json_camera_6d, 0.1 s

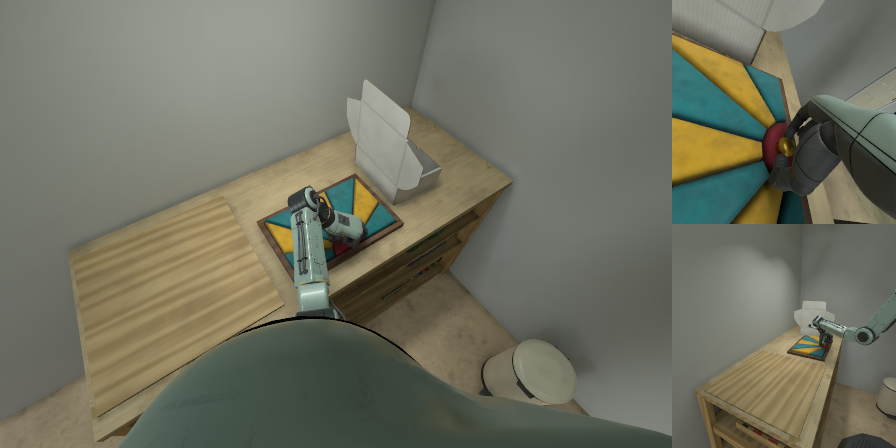R 36 56 984, 0 58 81, 100 -4 3, 17, tips 22 31 129, 24 80 130, 8 54 76, -14 52 68. Base. Camera 872, 0 -58 -82
{"arm": {"position": [0.036, 0.056, 0.984], "rotation": [-0.050, -0.813, 0.580, 0.999, -0.040, 0.031], "gripper": 0.017, "thumb": [0.022, 0.031, 0.129], "index": [0.024, 0.080, 0.130], "middle": [0.008, 0.054, 0.076], "ring": [-0.014, 0.052, 0.068]}, "base": [0.000, 0.000, 0.000]}

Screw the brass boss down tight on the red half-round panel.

{"arm": {"position": [0.037, 0.056, 0.984], "rotation": [-0.389, -0.750, 0.536, 0.921, -0.316, 0.226], "gripper": 0.025, "thumb": [0.022, 0.025, 0.129], "index": [0.023, 0.086, 0.130], "middle": [0.008, 0.053, 0.082], "ring": [-0.014, 0.050, 0.073]}, "base": [0.000, 0.000, 0.000]}
